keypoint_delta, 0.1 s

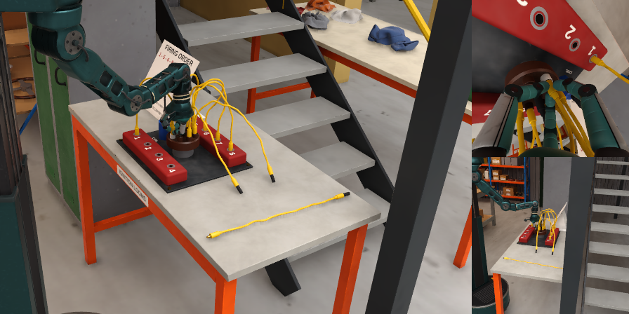R -172 971 1875, -24 89 39, -50 -46 74, 10, tips 0 -11 150, 12 7 151, -12 7 151. Base. Camera 1952, 3 50 87, 100 -6 0

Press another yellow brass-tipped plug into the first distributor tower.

R500512502502506489494498503t500523485i470482476m530483476 B500500500
